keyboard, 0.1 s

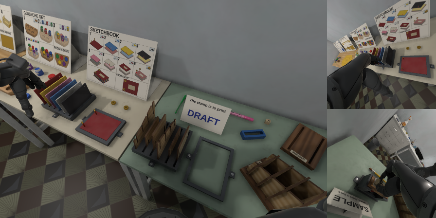R 688 523 59, -17 98 8, -43 0 -90, 6, tips 16 32 124, 16 62 125, 7 45 63, -10 43 56, -22 42 51. L -388 351 341, 0 100 0, 21 0 -98, 96, tips 15 12 123, 21 -106 124, 4 -106 125, -13 -107 122, -28 -104 102. Base. Camera 634, 0 76 65, 100 0 0

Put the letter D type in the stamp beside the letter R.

R> f2 x6
